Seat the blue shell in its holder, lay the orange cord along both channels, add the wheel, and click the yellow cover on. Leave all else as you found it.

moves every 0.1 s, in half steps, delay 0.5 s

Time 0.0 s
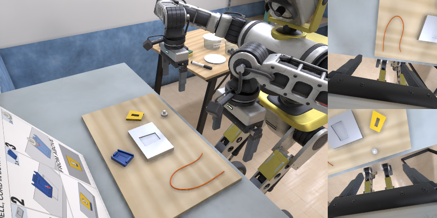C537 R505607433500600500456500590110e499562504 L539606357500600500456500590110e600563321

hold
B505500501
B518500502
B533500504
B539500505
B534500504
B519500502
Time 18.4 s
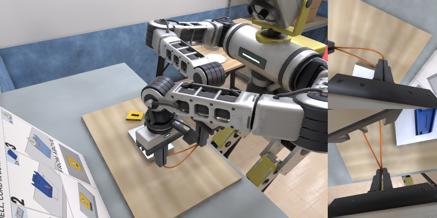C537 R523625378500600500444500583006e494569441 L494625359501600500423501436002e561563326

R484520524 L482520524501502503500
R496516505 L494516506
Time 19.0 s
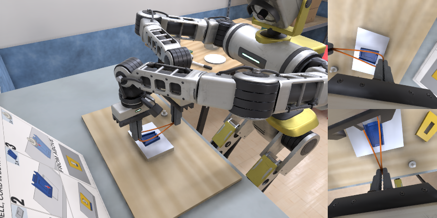C537 R507626400500600500448500585006e482568468 L477626382500600500419500441002e541565348

R502512501 L500508500
R506524502 L500518500
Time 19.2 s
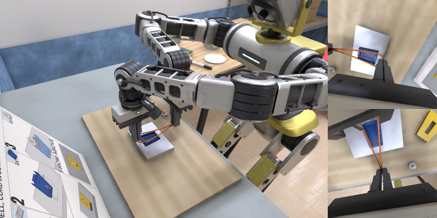C537 R506628400500600500448500585006e482569468 L477628382500600500419500442002e540566348

R504530501 L500522500
R502528501 L500518500
R502516501 L500512500
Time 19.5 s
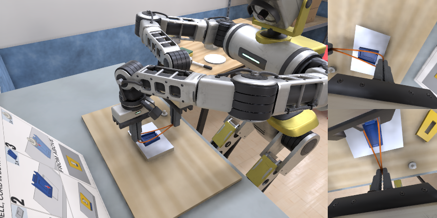C537 R507628401500600500448500585006e482569468 L477628382499600500419500442002e540567348

hold
R500500500
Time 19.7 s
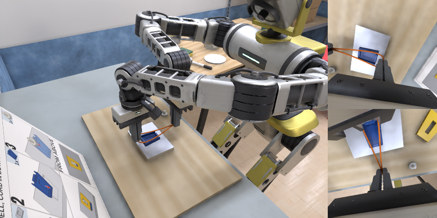C537 R507628401500600500448500585006e482570468 L477628382499600500419500442002e540567348

hold
hold
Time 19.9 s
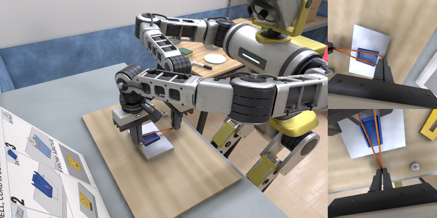C537 R507632401500600500448500585006e482571468 L477631382500600500419500442002e540568348

R500500500500500500510 L500500500498500499511
hold
